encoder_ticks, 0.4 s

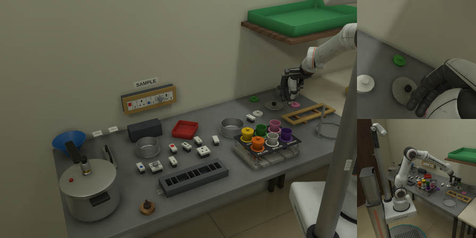R joints -3 16 107 12 23 -29, 689 75 98, 1 2 -100, 98 19 1, 18, tips 21 46 177, 33 86 178, 9 86 178, -14 57 93, -30 56 85. Torso joints 424. Base. Camera -692 509 842, 85 6 -52, 4 -100 -6
2019,2233,3271,2189,2309,1716,18,21,46,177,33,86,178,9,86,178,-14,57,93,-30,56,85,424,0,0,2048

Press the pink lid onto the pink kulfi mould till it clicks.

2082,2362,3127,2216,2317,1668,19,21,46,177,33,86,178,9,86,178,-14,56,93,-30,55,85,424,0,0,2048
